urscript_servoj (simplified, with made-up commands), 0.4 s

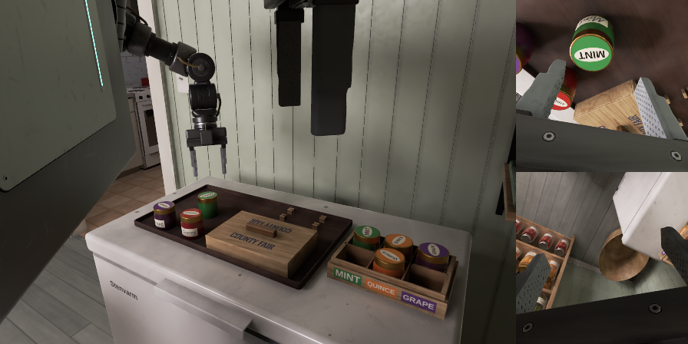R joints 124 3 -83 127 -75 32 -140, 316 -16 418, 0 0 -100, 0 100 0, 110. L joints 76 106 -103 101 -64 11 -3, 204 634 138, 1 -21 -98, 100 4 0, 70. Torso joints 878. Camera 250 -279 459, 9 93 -34, 99 -11 -4
right: servoj([2.1613, 0.0610, -1.4474, 2.2115, -1.3043, 0.5548, -2.4468])
right: rq_move(0)
left: servoj([1.3191, 1.8414, -1.7922, 1.7655, -1.1116, 0.1930, -0.0446])
left: rq_move(94)
set_torso([0.878])

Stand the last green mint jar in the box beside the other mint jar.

right: servoj([2.1619, 0.0603, -1.4470, 2.2117, -1.3044, 0.5551, -2.4457])
left: servoj([1.2993, 1.8545, -1.8125, 1.7180, -1.0863, 0.2138, -0.1020])
